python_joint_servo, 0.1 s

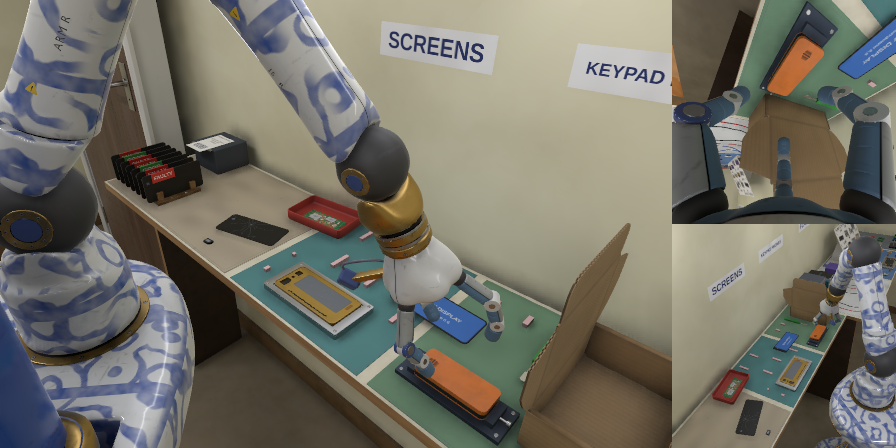R joints 81 22 -22 124 34 14 -80, -21 -466 950, -7 -40 -91, 64 -72 27, 85, tips 0 -51 147, 43 25 147, -44 25 147. Torso joints 559. Base. Camera -416 -290 1360, 85 -8 -51, -10 -100 -1
arm.servo_j([1.412, 0.384, -0.377, 2.158, 0.595, 0.240, -1.395])
arm.gripper.move(0.085)
arm.move_thumb(0.000, -0.051, 0.147)
arm.move_index(0.043, 0.025, 0.147)
arm.move_middle(-0.044, 0.025, 0.147)
torso.move(0.559)
base.move(0.000, 0.000, 0.000)

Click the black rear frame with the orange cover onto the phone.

arm.servo_j([1.724, 0.304, -0.025, 2.278, 0.724, 0.013, -1.574])
arm.move_index(0.044, 0.025, 0.147)
